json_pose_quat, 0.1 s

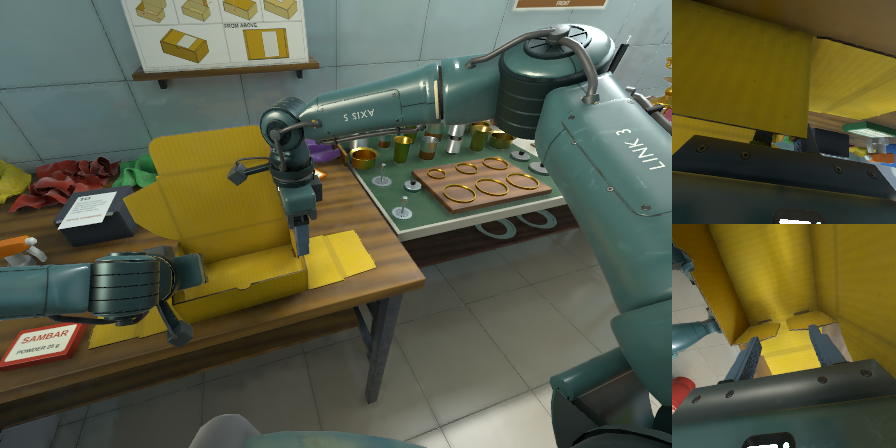R 506 -90 80, -1 2 -100, 100 -1 -1, 67. L 519 124 39, 71 -1 -71, 0 100 -1, 24. Base. Camera 108 -28 439, 73 -25 -64, -33 -95 0
{"right": {"position": [0.506, -0.090, 0.080], "rotation": [0.009, -0.709, -0.705, -0.003], "gripper": 0.067}, "left": {"position": [0.519, 0.124, 0.039], "rotation": [0.383, 0.001, 0.924, -0.004], "gripper": 0.024}, "base": [0.000, 0.000, 0.000]}

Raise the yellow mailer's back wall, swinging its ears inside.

{"right": {"position": [0.504, -0.091, 0.069], "rotation": [0.021, -0.709, -0.705, 0.013], "gripper": 0.060}, "left": {"position": [0.511, 0.124, 0.030], "rotation": [0.318, 0.001, 0.948, -0.004]}}
